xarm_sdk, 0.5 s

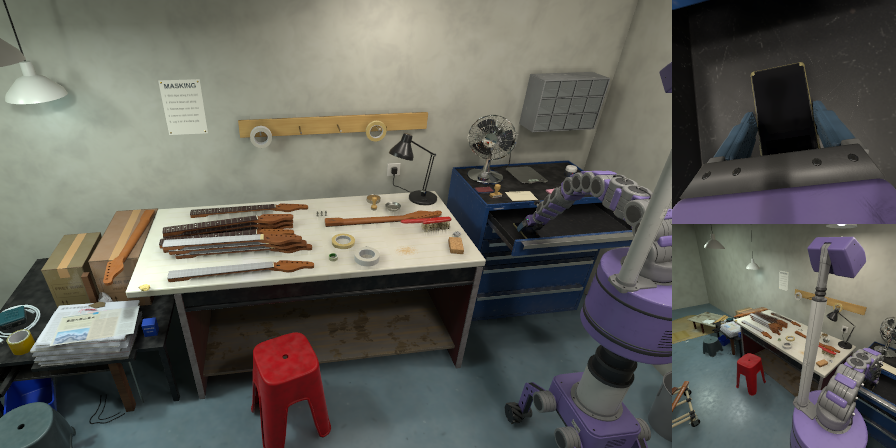R 788 -11 13, 56 -1 -83, 0 -100 1, 79. Base. Camera -1053 1256 1256, 85 -11 -52, -13 -99 0
arm.set_servo_cartesian([787.8, -11.5, 13.0, 179.4, -33.8, 0.6])
arm.set_gripper_position(710)
base.move(0.0, 0.0, 0.0)

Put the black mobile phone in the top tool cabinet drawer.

arm.set_servo_cartesian([787.2, -11.6, 4.1, 179.4, -33.8, 0.6])
arm.set_gripper_position(524)
base.move(0.1, -0.1, 0.0)
